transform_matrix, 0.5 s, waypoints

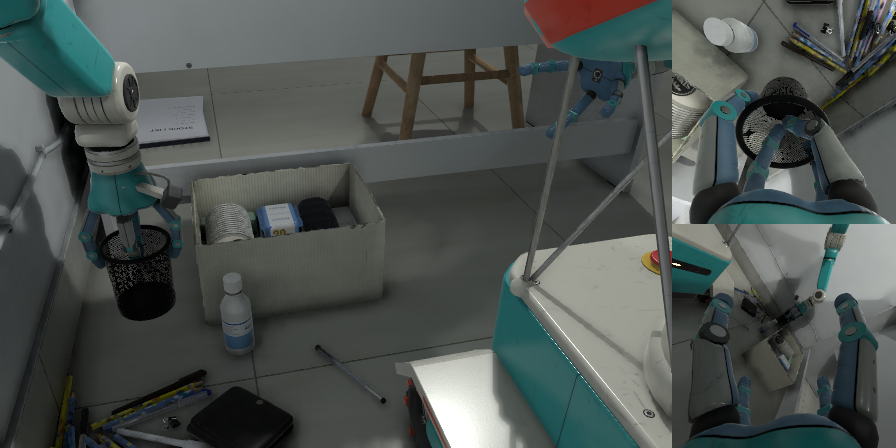R 491 -103 323, -36 93 -11, 92 37 15, 126, tips 0 -73 123, 72 0 123, 0 72 123, -72 0 123. L 429 516 177, 0 -1 -100, -100 0 0, 0, tips 0 7 123, 44 0 126, 0 -7 124, -44 0 126. Camera -252 406 609, 83 -19 -52, -23 -97 -1
right matrix: -0.180 0.917 -0.356 0.491 0.052 0.370 0.928 -0.103 0.982 0.149 -0.114 0.323; gripper: 0.126; thumb: 0.000 -0.073 0.123; index: 0.072 0.000 0.123; middle: 0.000 0.072 0.123; ring: -0.072 0.000 0.123
left matrix: 0.002 -1.000 -0.003 0.429 -1.000 -0.002 -0.010 0.516 0.010 0.003 -1.000 0.177; gripper: 0.000; thumb: 0.000 0.007 0.123; index: 0.044 0.000 0.126; middle: 0.000 -0.007 0.124; ring: -0.044 0.000 0.126

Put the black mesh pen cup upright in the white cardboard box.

right matrix: -0.180 0.917 -0.356 0.491 0.052 0.370 0.927 -0.103 0.982 0.149 -0.114 0.323
left matrix: -0.002 -1.000 0.003 0.456 -1.000 0.002 -0.007 0.459 0.007 -0.003 -1.000 0.257; index: 0.036 0.000 0.126; middle: 0.000 -0.007 0.123; ring: -0.037 0.000 0.126
